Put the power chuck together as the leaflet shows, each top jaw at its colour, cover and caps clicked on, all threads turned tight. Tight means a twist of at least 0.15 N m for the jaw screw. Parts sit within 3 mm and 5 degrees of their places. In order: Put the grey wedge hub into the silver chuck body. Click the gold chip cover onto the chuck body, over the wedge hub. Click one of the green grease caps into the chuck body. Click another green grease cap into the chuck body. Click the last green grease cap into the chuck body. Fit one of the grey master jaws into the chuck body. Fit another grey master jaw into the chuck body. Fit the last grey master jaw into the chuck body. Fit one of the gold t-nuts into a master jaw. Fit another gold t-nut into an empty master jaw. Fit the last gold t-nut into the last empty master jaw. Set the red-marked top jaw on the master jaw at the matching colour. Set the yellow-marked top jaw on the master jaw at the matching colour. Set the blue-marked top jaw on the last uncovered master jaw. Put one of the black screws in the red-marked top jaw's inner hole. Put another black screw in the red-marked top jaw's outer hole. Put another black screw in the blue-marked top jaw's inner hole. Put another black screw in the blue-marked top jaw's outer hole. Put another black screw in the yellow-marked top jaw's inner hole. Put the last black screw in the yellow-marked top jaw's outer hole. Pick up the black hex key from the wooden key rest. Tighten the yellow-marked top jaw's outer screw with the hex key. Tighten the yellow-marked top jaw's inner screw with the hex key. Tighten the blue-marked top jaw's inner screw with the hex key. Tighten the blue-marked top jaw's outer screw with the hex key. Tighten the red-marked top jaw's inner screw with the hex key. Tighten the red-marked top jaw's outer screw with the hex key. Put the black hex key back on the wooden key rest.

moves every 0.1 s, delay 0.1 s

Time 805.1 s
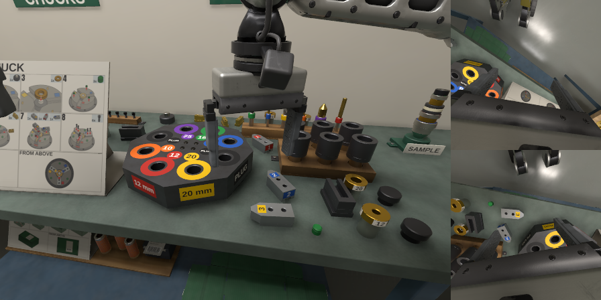C530 R511544318500600500404500474110e581499304 L435517292500600500404500473110e399482232 E485530

hold
R500498500 L500498500
R500494500e500494500 L500494500e500494500
R500488500e500487500 L500488500e500487500
R500482500e500481500 L500482500e500481500
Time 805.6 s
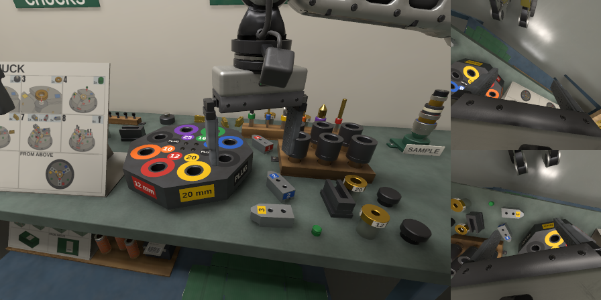C530 R511543318500600500404500474110e581500304 L435517292500600500404500473110e399482232 E485530

R500478500e500479500 L500478500e500479500
R500473500e499477499 L500473500e501477501
R500474500e499477499 L500474500e501478501
R500478500e500479500 L500479500e500479500
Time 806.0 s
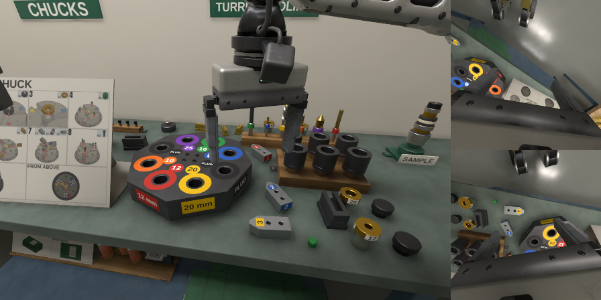C530 R511542318500600500404500474110e581500304 L435515292500600500404500473110e399483232 E485530

R500481500e500480500 L500481500e500479500
R500480500e500480500 L500480500e500479500
R500479500e500479500 L500478500e500479500
R500478500e500479500 L500478500e500479500
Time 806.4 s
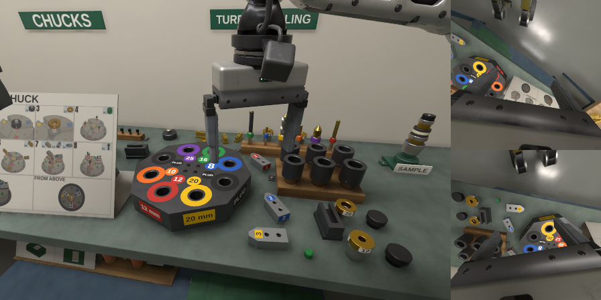C530 R511542318500600500404500473110e581500304 L435515292500600500404500473110e399482232 E485530

R500479500e500479500 L500479500e500479500
R500479500e500479500 L500480500e500479500
R500480500e500479500 L500480500e500479500
R500480500e500479500 L500479500e500479500
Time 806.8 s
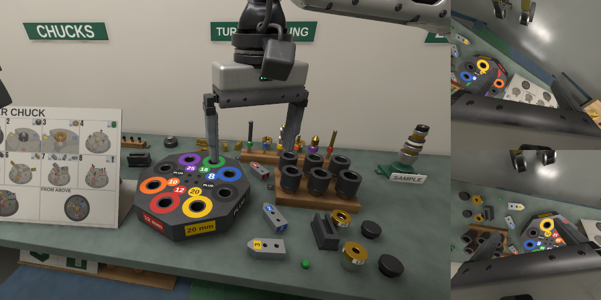C530 R511542318500600500404500474110e581500304 L435515292500600500404500473110e400482232 E485530

R500480500e500479500 L500479500e500479500
R500479500e500479500 L500480500e500479500
R500479500e500479500 L500480500e500479500
R500482500e500480501 L500482500e499480500
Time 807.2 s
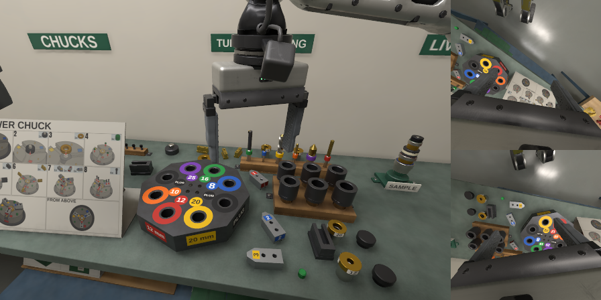C530 R511542318500600500404500473110e581500304 L435515292500600500404500473110e400482232 E485530

R500487500e501482501 L500486500e498482499
R500493500e501489501 L500493500e498489500
hold
hold
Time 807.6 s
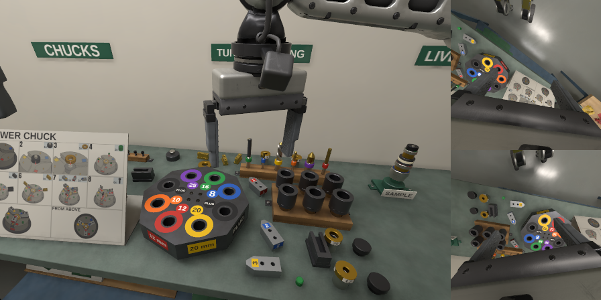C530 R511544318500600500404500474110e581500304 L435518292500600500404500473110e399482232 E485530

hold
hold
E502500
E517499
E545498
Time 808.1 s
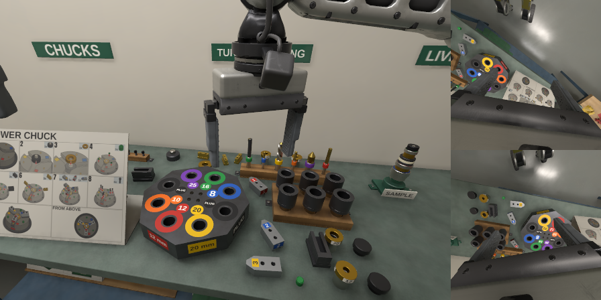C530 R512544318500600500403500474110e582500304 L435517292500600500404500474110e399482233 E485530

E580497
E611495
E631495
E636494
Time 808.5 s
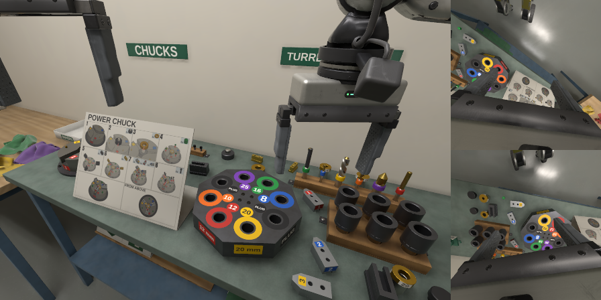C529 R548544306500600500401500515110e605500265 L467518313500600500401500515110e410482274 E509529

E627495
E603496
E568497
hold
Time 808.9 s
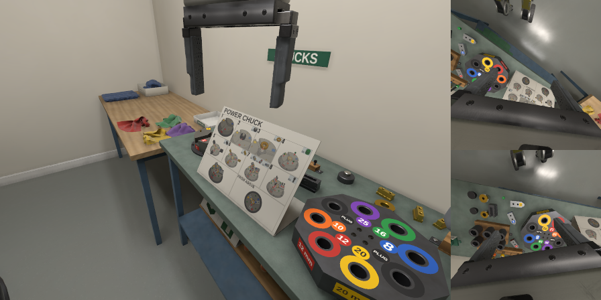C528 R579545276500600500419500559110e611500213 L510518319500600500419500559110e441483311 E536528

hold
hold
hold
hold
hold
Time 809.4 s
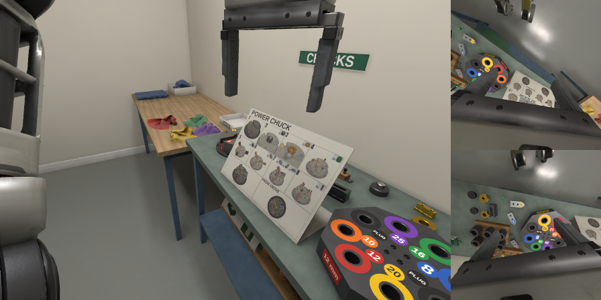C528 R581545272500600500422500563110e610500207 L515518319500600500422500563110e445483314 E539528

hold
B500500505
B500500517
B500500533
R499500501 B500500547
L498500501 B499500558
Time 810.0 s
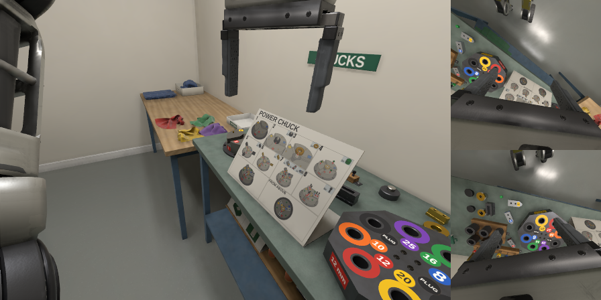C528 R581545272499600500422500563110e610500207 L515518319500600500422500563110e445483314 E539528

R499500501 B499500566
B500500571
B500500573
L500500500 B499500570
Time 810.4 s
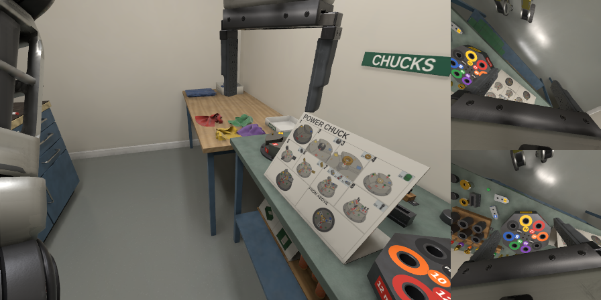C528 R581545273500600500422500563110e610500211 L514518319500600500422500563110e443483312 E539528

B499500564
B500500554
B500500542
L502500500 B500500527
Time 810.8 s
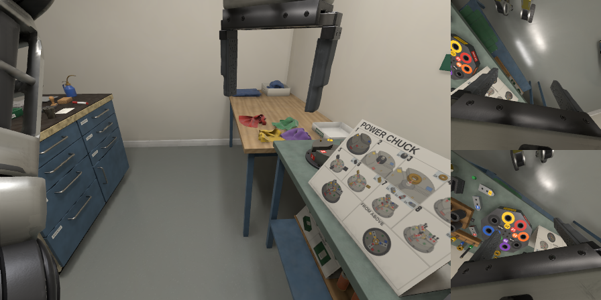C528 R581545273500600500422500563110e610500208 L514518319500600500422500563110e445483314 E539528

R501500499 B500500513
B503500510
R501500499 B509500520
R500500501 B517500537
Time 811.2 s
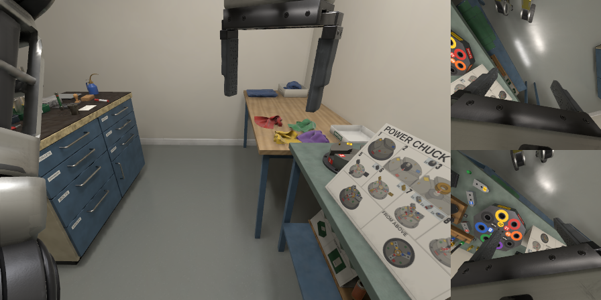C528 R581545272500600500422500563110e610500208 L515518319500600500422500563110e445483314 E539528

B523501552
B527502562
B530502568
R499500501 L499500500 B531502570
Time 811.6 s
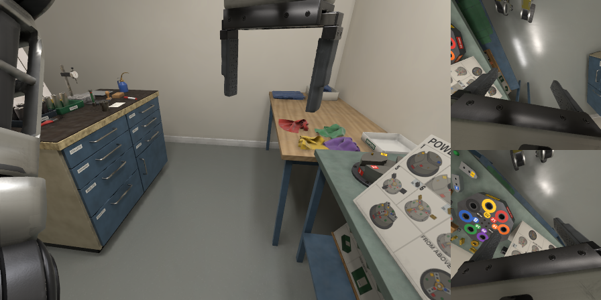C528 R581545272500600500422500563110e610500207 L514518319500600500422500563110e445483314 E539528

B529502567
B525501559
B521501548
R500499498 B515501534
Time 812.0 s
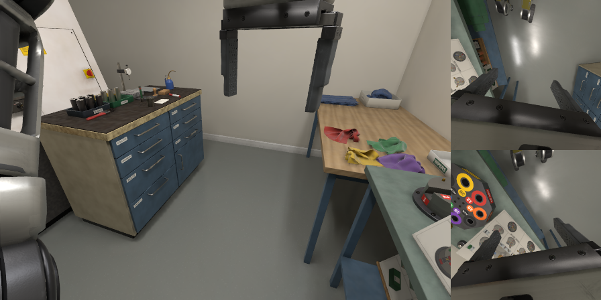C528 R581545273500600500422500563110e611500210 L514518319500600500422500563110e444483313 E539528

B508500518
B506500508
R500500497 L501499498 B514500511
B529501523
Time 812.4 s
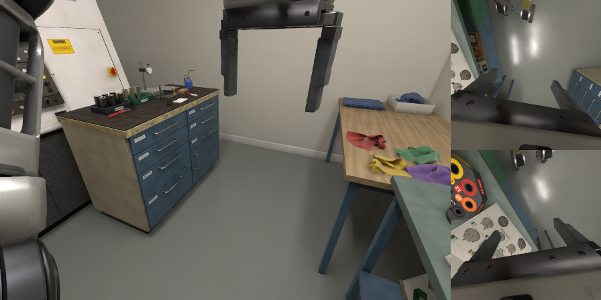C528 R581545273500600500422500563110e610500208 L514518319500600500422500563110e445483314 E539528

R502501504 L502502504 B544501534
B555502542
B560502546
B559503546
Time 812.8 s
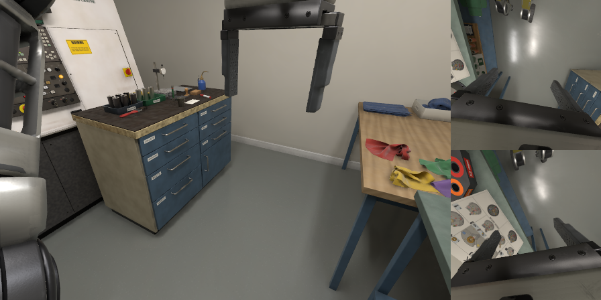C528 R581545273500600500422500563110e610500207 L515518319500600500422500563110e445483314 E539528

B555502543
R499500500 B546502536
R499500499 B534501527
B519501515
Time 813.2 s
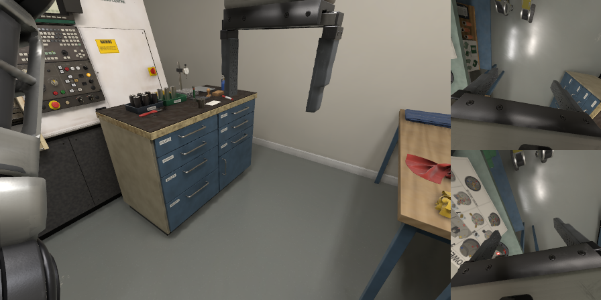C528 R581545272499600500422500563110e610500207 L515518319500600500422500563110e445483313 E539528

R499499497
hold
hold
R500500500
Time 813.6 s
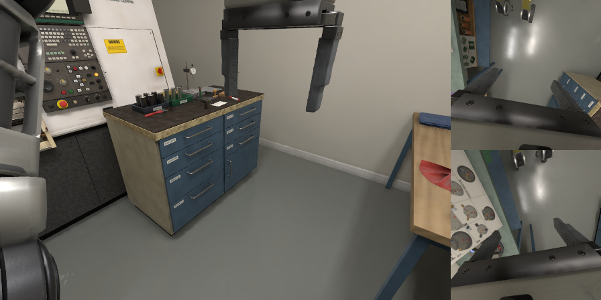C528 R581545272500600500422500563110e610501208 L515518319500600500422500563110e445483314 E539528

hold
hold
hold
hold
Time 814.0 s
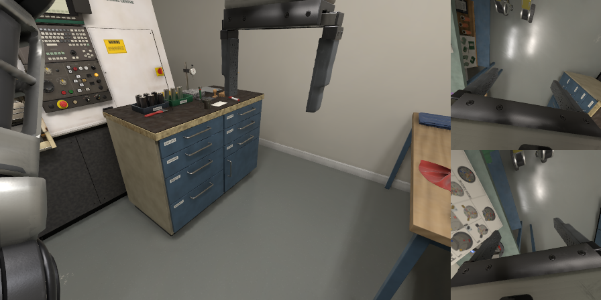C528 R581545272500600500422500563110e610501207 L515518319500600500422500563110e445483314 E539528

hold
E495500
E478502
E452504
E421507
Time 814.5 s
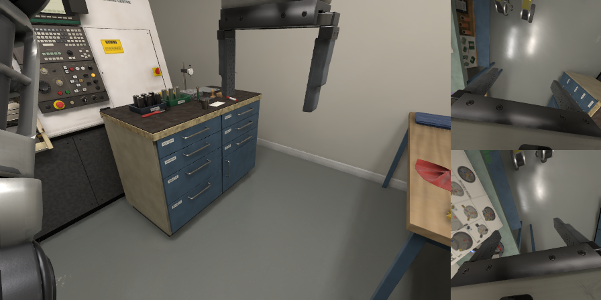C528 R580545274500600500421500561110e611500210 L512518319500600500421500561110e443483312 E538528

E391509
E366511
E348512
E338513
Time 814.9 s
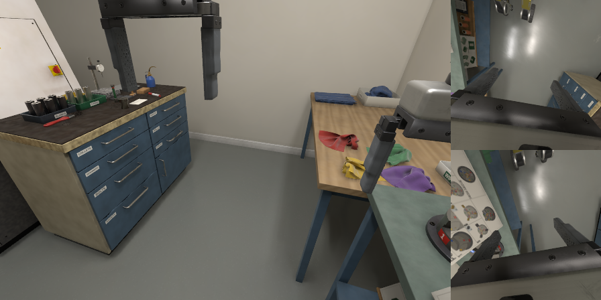C530 R555544302500600500403500525110e609500255 L475517316500600500403500524110e415482283 E515530

E337513
E344512
E359511
E381509
